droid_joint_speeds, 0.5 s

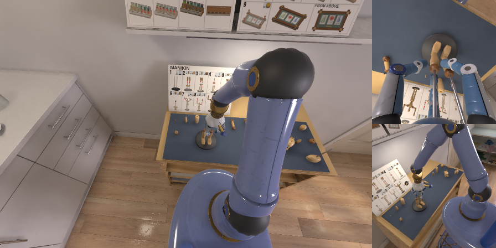R joints -5 25 4 123 -2 31 -72, 444 56 122, 3 1 -100, 13 99 1, 32, tips 0 -24 146, 21 12 146, -21 12 147. Torso joints 576. Base. Camera 12 157 789, 57 5 -82, 9 -100 0

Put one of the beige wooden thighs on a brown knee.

[0.01, -0.09, 0.01, -0.02, 0.01, 0.11, -0.01, 0.75, 0.000, 0.000, 0.000, 0.000, 0.000, 0.000, 0.000, 0.000, 0.000, 0.000, 0.000, 0.000, 0.000]
